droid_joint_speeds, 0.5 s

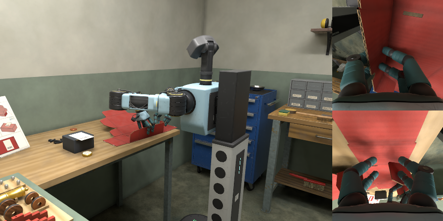R joints 89 58 -95 110 -75 66 52, 449 -140 45, -1 43 -90, -100 8 5, 44, tips 19 -30 131, 19 30 131, -19 32 131, -19 -30 131. L joints 91 29 -98 97 -72 79 67, 411 37 34, -25 -19 -95, 97 1 -26, 0, tips 19 -4 127, 19 -18 129, -19 -24 130, -19 -13 121. Torso joints 593. Base. Camera -563 1151 508, 59 -78 -22, -80 -60 2

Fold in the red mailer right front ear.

[-0.08, -0.40, 0.02, -0.26, 0.23, 0.14, 0.03, 0.61, 0.000, 0.000, 0.000, 0.000, 0.000, 0.000, 0.000, -0.002, 0.000, 0.000, 0.000, 0.000, 0.00, 0.00, 0.00, 0.01, 0.00, 0.00, 0.00, 1.00, 0.000, 0.000, 0.000, 0.000, 0.000, -0.002, 0.001, -0.003, 0.001, 0.000, -0.001, -0.002, 0.000, 0.000, 0.000, 0.000]
